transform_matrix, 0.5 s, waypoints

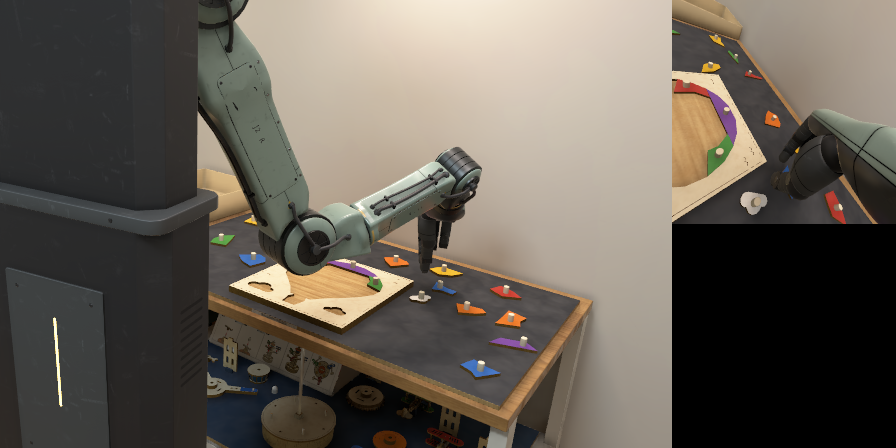R 607 -230 83, 0 2 -100, 96 30 1, 8, tips 19 37 149, 21 76 150, 8 53 89, -13 48 79. Base. Camera -655 -477 579, 89 32 -32, 36 -93 8
matrix: -0.296 0.955 0.003 0.607 0.955 0.296 0.025 -0.230 0.022 0.010 -1.000 0.083; gripper: 0.008; thumb: 0.019 0.037 0.149; index: 0.021 0.076 0.150; middle: 0.008 0.053 0.089; ring: -0.013 0.048 0.079
base: 0.000 0.000 0.000

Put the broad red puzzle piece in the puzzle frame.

matrix: 0.369 0.929 0.007 0.658 0.929 -0.369 0.006 -0.335 0.008 0.004 -1.000 0.082; gripper: 0.009; thumb: 0.019 0.037 0.148; index: 0.021 0.075 0.150; middle: 0.008 0.053 0.090
base: 0.000 0.000 0.001
